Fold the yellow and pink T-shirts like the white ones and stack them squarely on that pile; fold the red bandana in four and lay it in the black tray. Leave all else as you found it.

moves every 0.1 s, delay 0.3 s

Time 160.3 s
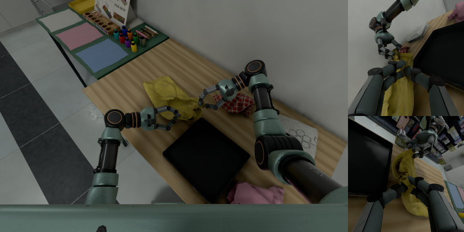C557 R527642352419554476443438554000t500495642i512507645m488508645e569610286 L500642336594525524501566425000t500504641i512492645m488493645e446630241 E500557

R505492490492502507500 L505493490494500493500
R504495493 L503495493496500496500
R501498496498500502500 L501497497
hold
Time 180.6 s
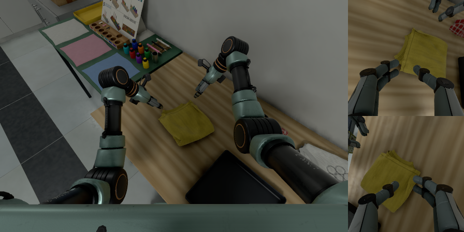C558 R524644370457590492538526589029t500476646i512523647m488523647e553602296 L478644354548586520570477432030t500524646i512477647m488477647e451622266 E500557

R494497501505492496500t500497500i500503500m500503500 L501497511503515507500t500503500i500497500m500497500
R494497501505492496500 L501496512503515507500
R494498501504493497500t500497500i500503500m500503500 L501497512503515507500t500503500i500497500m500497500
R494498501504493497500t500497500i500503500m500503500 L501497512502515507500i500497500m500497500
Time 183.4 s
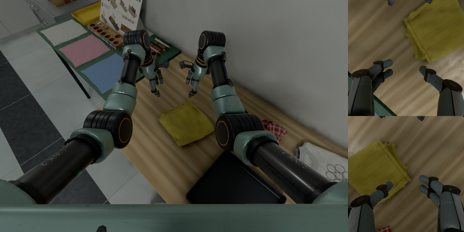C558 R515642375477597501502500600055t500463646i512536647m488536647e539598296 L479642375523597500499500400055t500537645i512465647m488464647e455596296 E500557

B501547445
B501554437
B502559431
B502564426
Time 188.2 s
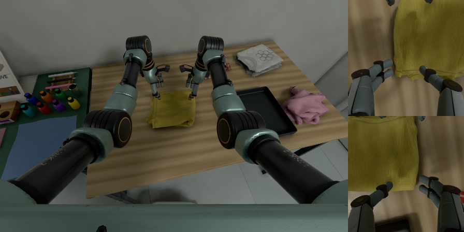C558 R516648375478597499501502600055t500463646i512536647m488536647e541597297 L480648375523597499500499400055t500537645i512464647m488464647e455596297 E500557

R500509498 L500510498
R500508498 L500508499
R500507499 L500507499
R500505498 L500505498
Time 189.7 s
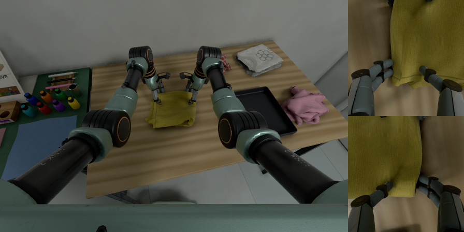C558 R516658376478597498500502600055t500464646i512535647m488536647e542597297 L480658375523597499500499400055t500537645i512465647m488464646e454596297 E500557

Rt500489503i500506502m500506502 Lt500489498i500511498m500511498
Rt500479506 Lt500499502i500504501m500504501
Rt500477505m500512502 Lt500503504i500500502m500500502
Rt500485502m500507501 Lt500504503i500499502m500499502
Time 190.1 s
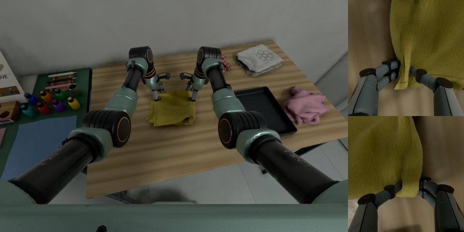C558 R516658375478597498500502600019t500484640i512520644m488520644e542597297 L480658375523597498500498400014t500514640i512482643m488482643e454596297 E500557

Rt500493501i500499500m500503501 Lt500503502
Rt500498500i500499500m500501501 Lt500505502i500496501m500496501
Rt500502500 Lt500511502i500491501m500491501
Rt500503500m500500501 Lt500515502i500487501m500487501
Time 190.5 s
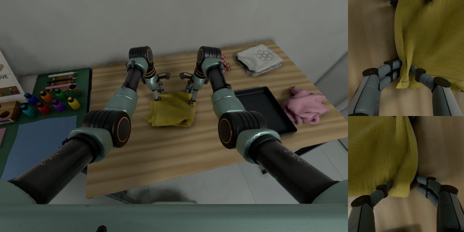C558 R516658375478597498500502600053t500461647i512531647m488531646e542597297 L480658375523597498500498400012t500514643i512485645m488484645e454596297 E500557

Rt500505500m500499500 Lt500513501i500489501
Rt500506499 Lt500510501
Rt500506499 Lt500507500
Rt500505499m500499500 Lt500505500
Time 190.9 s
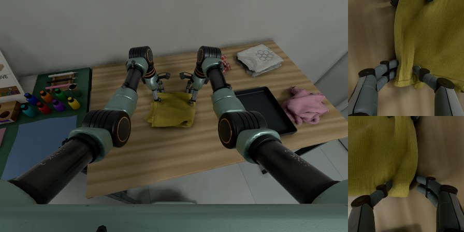C558 R516657376478597498500502600051t500462647i512530647m488531647e542597297 L480658375523597498500498400033t500526645i512475646m488475646e454596297 E500557

Rt500505500i500497500m500496500 Lt500502500i500501500
Rt500504499m500497499 Lt500494499i500504499m500503500
Rt500510497i500492498m500491498 Lt500484497i500511497m500510498
Rt500516495i500487497m500486497 Lt500477493i500517495m500516496
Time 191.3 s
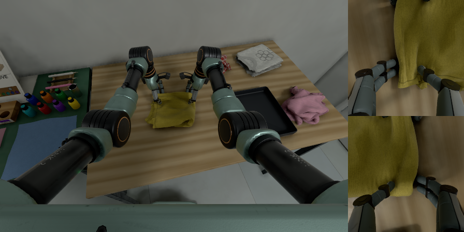C558 R516658376478597499500501600045t500468646i512530647m488531647e542597297 L480658375523597498500498400045t500533645i512471647m488472646e454596297 E500557

Rt500512497i500490498m500490498 Lt500481494i500515496m500515496
Rt500508499i500493499m500492499 Lt500492498i500507499m500507499
Rt500500502i500498501m500498501 Lt500501502i500500501m500501501
Lt500505503i500497502m500497502
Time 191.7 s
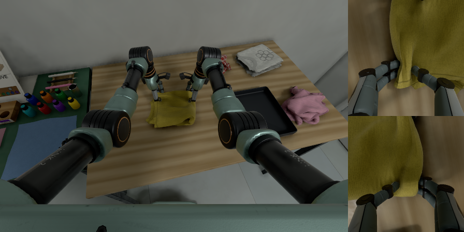C558 R516658375478597498500502600023t500481642i512520645m488520645e542597297 L480658375523597498500498400015t500515641i512484643m488483644e454596297 E500557

Lt500509504i500493503m500494503
R500499499t500499501 Lt500510504i500491503m500492503
Rt500498501i500500501 Lt500508503m500493502
Ri500501501m500500501 Lt500506502
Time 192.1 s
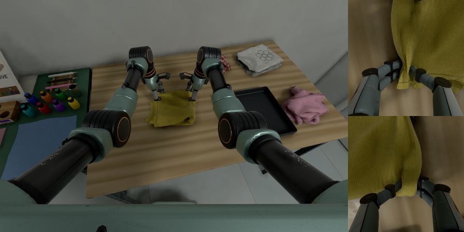C558 R516658375478597498500502600017t500483644i512517645m488518645e542597297 L480658375523597498500498400012t500515642i512485644m488485644e454596297 E500557

Lt500501500i500501500m500499500
Rt500498501i500501500m500501501 Li500501500
Rt500497501i500502500m500502500 Lt500496499i500503499m500503499
Rt500497501i500503500m500503500 Lt500495499i500503499m500504499
Rt500499501i500501500m500501500 Lt500495499i500503499
Lt500493498i500505499m500505499
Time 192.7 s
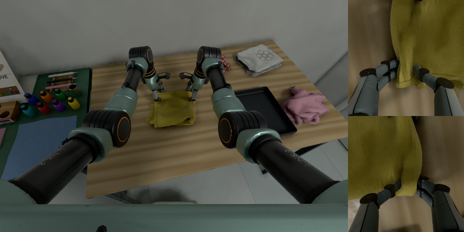C558 R516658376478597498500502600020t500481645i512518646m488518646e542597297 L480658375523597499500498400027t500523645i512479646m488479646e454596297 E500557

Rt500503499i500497499m500497499 Lt500493498i500506499m500506499
Rt500506498i500494499m500494499 L500499499
Rt500509497i500492498m500492498 Lt500496499i500504499m500504499
Rt500514494i500488496m500488496 Lt500497500i500503500m500503500
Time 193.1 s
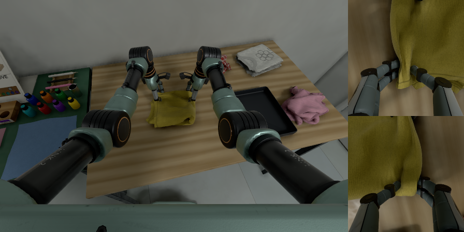C558 R516658376478597498500502600022t500481645i512520646m488519646e542597297 L480658375523597498500498400018t500517644i512482645m488483645e454596297 E500557

Rt500517492i500486495m500486495 Lt500496499i500504499m500504499
Rt500515493i500487495m500487495 Lt500493498i500506499m500506499
Rt500516492i500488495m500487495 Lt500491497i500507498m500507498
Rt500518491i500486494m500486494 Lt500489496i500508497m500509497
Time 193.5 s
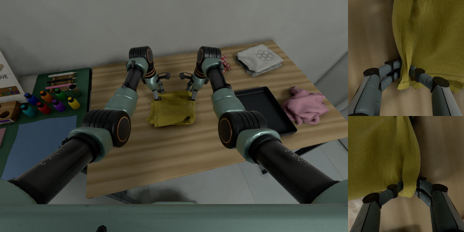C558 R516658375478597498500502600004t500489642i512511644m488511644e542597297 L480658375523597498500498400008t500512643i512487645m488488645e454596297 E500557

Lt500488495i500509497m500510497
Rt500519491i500485494m500485494 Lt500487494i500510496m500510496
Li500511496m500511496
Rt500519490 Lt500486494i500511496
Rt500520489i500484493m500484493 Lt500485493i500512496m500512495
Rm500483493 Lm500513495
Ri500483493 Lt500484492i500513495
Lm500514494
Lt500483491i500514494
Ri500483492m500483492 Lt500482491m500515494
Rt500521489
Lt500481490i500515493m500515493
Lm500516493
Lt500480489i500516493
R500499498 Lt500479489m500517492
R500495498501500500500t500521488 L500494498501500500500i500517492
R500490498502500500500 L500489497502500500500t500478488m500518492
R500487497503500501500 L500487497503500500500i500518492
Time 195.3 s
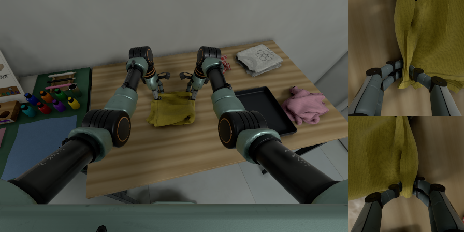C558 R516658376478597498500502600002t500490643i512509645m488510645e542597297 L480658375523597498500498400003t500510644i512489645m488490645e454596297 E500557

R500486496503500501500 L500486497t500478488
R500486496503500500500 L500487496502500499500
R500487497502501500500 L500487496503499499500m500518491
R500487496502501501500 L500487496503499499500
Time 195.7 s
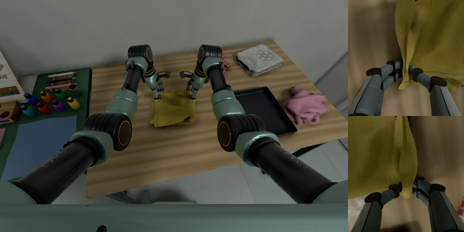C558 R516655375477597501500499600002t500490643i512509645m488510645e541599295 L480655375523597501500501400002t500510643i512489645m488490645e455598295 E500557

R500487496503501501500 L500487496
R501488495 L500487495502500500500
R501488495502501500500 L500488494503499500500
R500488494503501500500 L500488494503499499500
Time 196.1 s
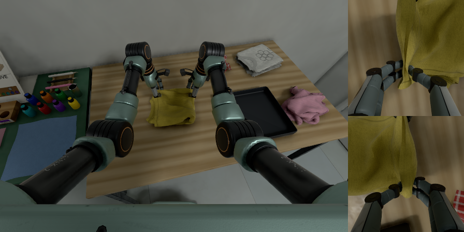C558 R516649374476597504501496600002t500490643i512509645m488510645e541602293 L480650374524597505501505400002t500509643i512489646m488490645e456602292 E500557

R499488493 L499489494502499499500
R499492495 L499492496i500519491
R500496498 L500497498
hold
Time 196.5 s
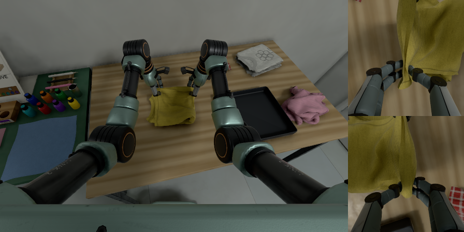C558 R516645373476597509502492600002t500491643i512509645m488510645e539605290 L480645372525597508502508400002t500509643i512489646m488490645e457604289 E500557

R501499500501500501500
hold
hold
L500498499501500500500
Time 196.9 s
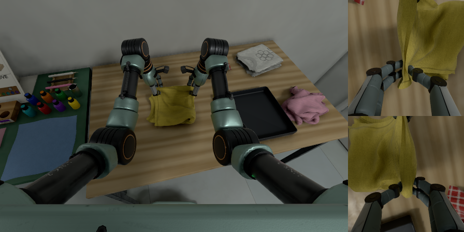C558 R516643372476597509502491600002t500491643i512509645m488510645e539606289 L480643372525596509503509400002t500509643i512489646m488490645e457605289 E500557

hold
R500494498501500500500 L500494497
R500484495503499501500 L500485495502500499500
R500477493505497502500 L500477494503499498500
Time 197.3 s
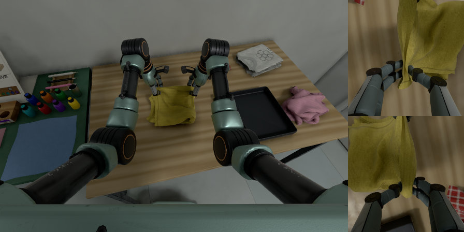C558 R516643372475596510502490600002t500491643i512509645m488510645e539606289 L480643372525596510503509400002t500509643i512489646m488490645e457605289 E500557

R500475494505497502500 L500474494503499498500
R500477496504497502500 L500476496502500498500
R500477498504497502500 L500477498503500498500
R501478501505497502500 L499478501503500498500
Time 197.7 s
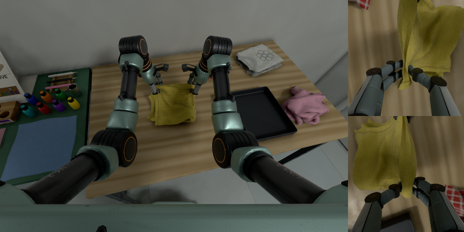C558 R516638370474596513500486599002t500491643i512510645m488510645e538607287 L480638370526596512503512401002t500509643i512489646m488490645e458606287 E500557

R500477503506498502500 L500477502504500499500
R500477505507498501500 L500477506505499500500
R500477508507499499500 L500477508505498501500
R500478511507499499500 L500478511505498501500
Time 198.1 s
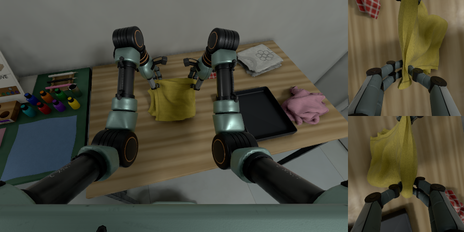C558 R516629370470594518497480598002t500491643i512510645m488510645e538607287 L480629370529594516504516401002t500509643i512489646m488490645e458606288 E500557

R499479514507499500500 L500479514506498502500
R500480516507499500500 L500480516507498502500
R501482516506499500500 L501481516507498502500
R501484516506498500500 L500484515507498502500
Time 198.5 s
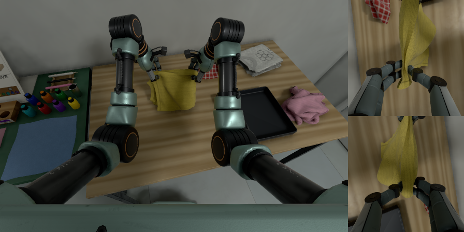C558 R516619374470591527495470595002t500491643i512510645m488510645e538605289 L480620374528593523506522403002t500509643i512489646m488490646e459603290 E500557

R500486515506498501500 L501486515507498502500
R500488515507499501500 L501488515507499502500
R501489516507499501500 L501489515507499501500
R501490516506499501500 L500490514506498501500
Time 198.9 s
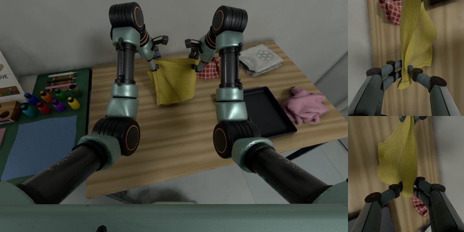C558 R516612381469589534493462592002t500491643i512510645m488510645e539601293 L480612381524591533508532406002t500509643i512489646m488490646e460599293 E500557

R501490516506499500500 L500491515506498501500
R501490517506499500500 L501490515507498502500
R501491517506499501500 L501491516507498502500
R501490518507499501500t500520489 L502491516507498501500
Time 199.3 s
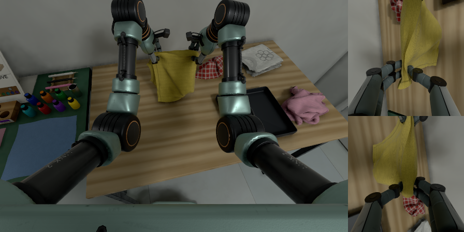C558 R516608389467585541492454588002t500491643i512510645m488510645e541599296 L480608388521589541509540409002t500509643i512489646m488490646e461596295 E500557

R502492518507500500500 L502491516506499500500m500519491
R502492519506500500500 L501491517506500500500
R502492519506500500500 L501492518506499501500
R502492520506499500500 L501493518506499501500
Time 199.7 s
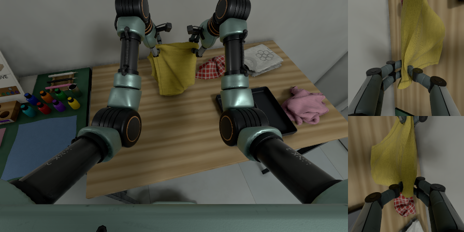C558 R517604397466581548491447584002t500491643i512510645m488510645e542595299 L480605396518585550510549413002t500509643i512489646m488490646e462593297 E500557

R501493520506499501500 L502493517506499500500
R502493521507500501500 L502493518506500500500
R502494522507501500500 L502494518506500500500
R502494523507500500500 L502494519506499500500
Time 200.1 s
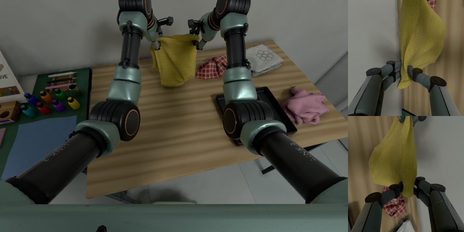C558 R517602406465577554491440579002t500492643i512510645m488510645e544591302 L481602404517581556511555417002t500509643i512489646m488490646e461589299 E500557

R502495523506500500500 L502495519506499500500
R502496523506501500500m500482491 L502495520506500501500
R502496524507501500500 L502496520506500501500
R502497524507500500500 L502497520506499500500
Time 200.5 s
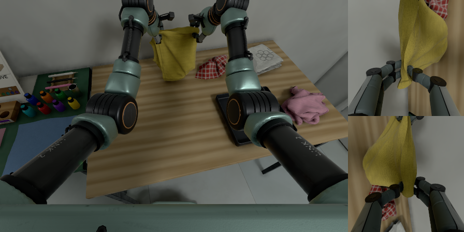C558 R518600414465572560491434574001t500492642i512510645m488510645e546585305 L482600411516577562511561421002t500508643i512489646m488490646e460585302 E500557

R502497524507501500500i500482491 L503498521506499500500
R502497519505501500500 L502498517505500500500
R502498508503501500500
hold
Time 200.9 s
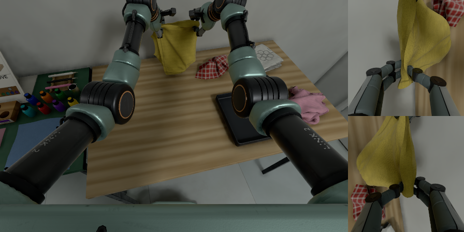C558 R519598426465566567491427568001t500492642i512510645m488510646e547576309 L483598421515571569511568427002t500508643i512489646m488490646e459578305 E500557

hold
hold
hold
hold
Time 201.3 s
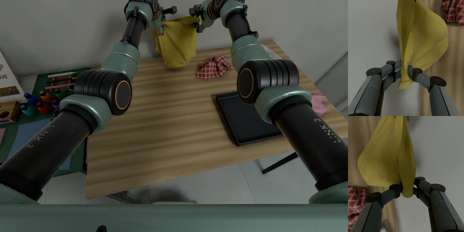C558 R520598432466563570492424564001t500492642i512510645m488510646e548568311 L483598426515568571511571430002t500508643i512488646m488490646e458573307 E500557

R499498495 L499499497
hold
hold
R500499496
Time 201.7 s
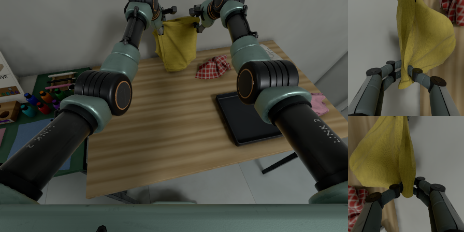C558 R519598432466562570492424564001t500492642i512510645m488510646e548568312 L484598426515568571511571430002t500508643i512488646m488490646e458573307 E500557

hold
hold
hold
hold
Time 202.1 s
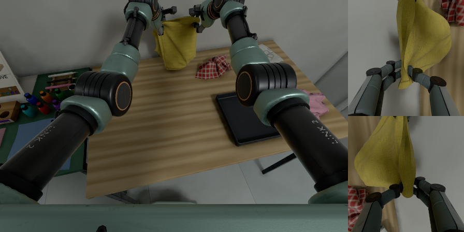C558 R519598432466562570492423564001t500492642i512510645m488510646e548570311 L483598426515568571511571430002t500508643i512488646m488490646e458573307 E500557

hold
hold
hold
hold
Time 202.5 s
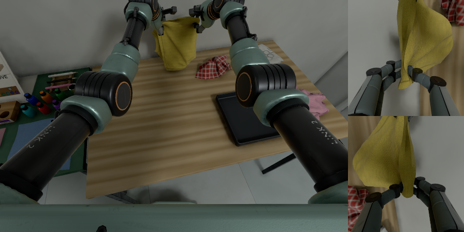C558 R519598432466562570492424564001t500492642i512510645m488510646e548570311 L483598426515568571511571430002t500508643i512488646m488490646e458573307 E500557

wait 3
R500498497 L500498497
R500494497e501490502 L500494497e499492501
R500486497e501482502 L499486497e499484501
R500477497e501474502 L499477498e499475502
R500472496e501471502 L499472497e499471502
R500470496e500471502 L500470497e499471502
R500471497e500471502 L500471498e499471502
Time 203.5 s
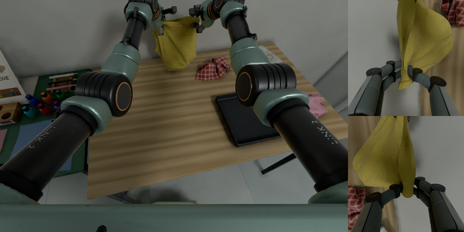C558 R519598432466562570492424564001t500492642i512510645m488510646e548571311 L483598426515568571511571430002t500508643i512488646m488490646e458575307 E500557

R500476497e500473502 L500477498e499474502
R500479497e500474501 L499479498e499475501
R500483497e501474501 L499483498e499476501
L499491497
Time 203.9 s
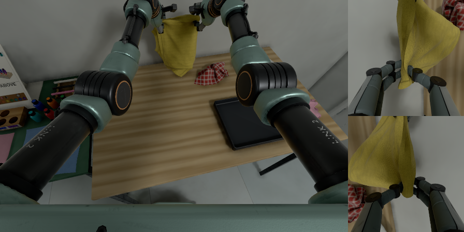C558 R519596432466562570492423564001t500492642i512510645m488510646e548570311 L484596426515568572511571430002t500508643i512488646m488490646e459573307 E500557

hold
hold
hold
hold
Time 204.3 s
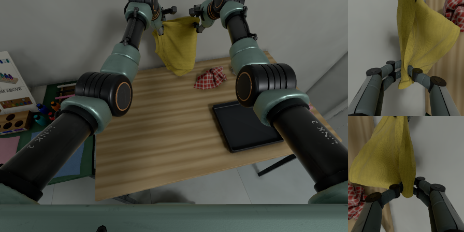C558 R519598432466562570492424564001t500492642i512510645m488510646e548570311 L483598426515568571511571430002t500508643i512488646m488490646e458573307 E500557

hold
hold
hold
hold
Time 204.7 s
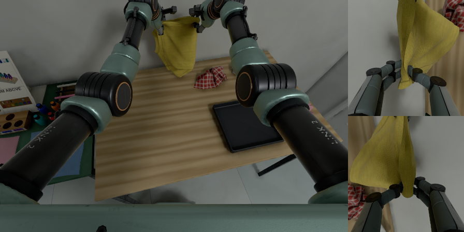C558 R519598432466562570492424564001t500492642i512510645m488510646e548570311 L483598426515568571511571430002t500508643i512488646m488490646e458574307 E500557

hold
B500496501
B501491502
B501484504
B501478506
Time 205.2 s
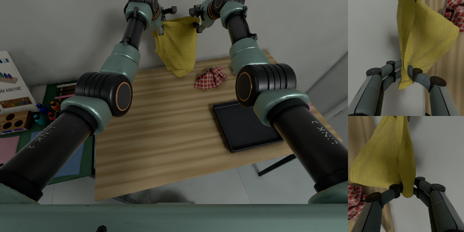C558 R519598432466562570492424564001t500492642i512510645m488510646e548570311 L483598426515568571511571430002t500508643i512488646m488490646e458574307 E500557

B501472508
B502466509
B503460510
B503455512
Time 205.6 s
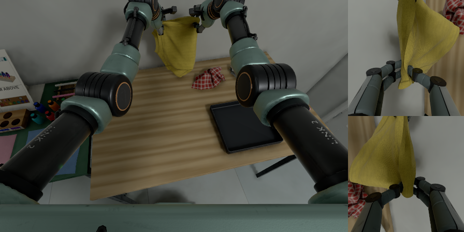C558 R520598432466562570492424564001t500492642i512510645m488510646e547570311 L484598426515568571511571430002t500508643i512488646m488490646e458574307 E500557

B504450514
B504446514
B504441515
B504437517
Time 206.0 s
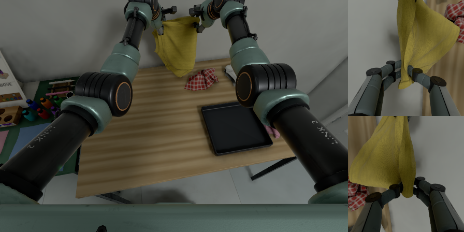C558 R520598432466562570492424564001t500492642i512510645m488510646e549570311 L484598426515568571511571430002t500508643i512488646m488490646e459574307 E500557

B505435518
B505431518
B505428519
B506425520
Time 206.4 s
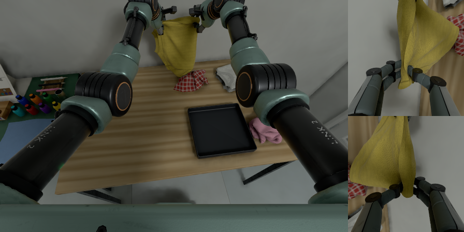C558 R519598432466562570492424564001t500492642i512510645m488510645e545570310 L483598426515568571511571430002t500508643i512488646m488490646e456574307 E500557

L502498498 B506426520
B506424520
B505424520
B506423521
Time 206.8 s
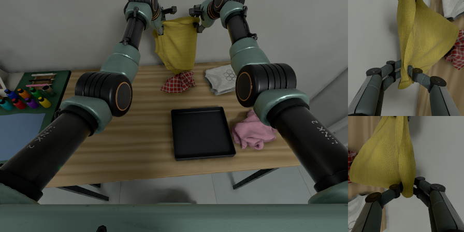C558 R519598432466562570492424564001t500492642i512510645m488510645e545570310 L483598426515568571511571430002t500508643i512488646m488490646e455574307 E500557

B506424521
B505427519
B505429518
B505430519
